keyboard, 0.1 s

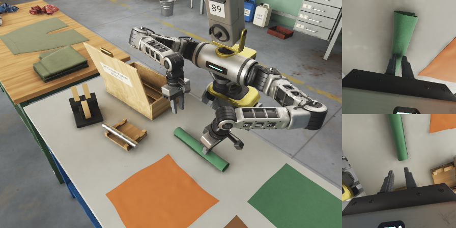R 29 663 799, 9 99 -10, -75 0 -66, 28. L 141 739 639, -17 97 19, -75 0 -66, 15. Base. Camera 780, 0 66 76, 100 0 0

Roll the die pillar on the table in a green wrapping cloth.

L> a3 s3 x1
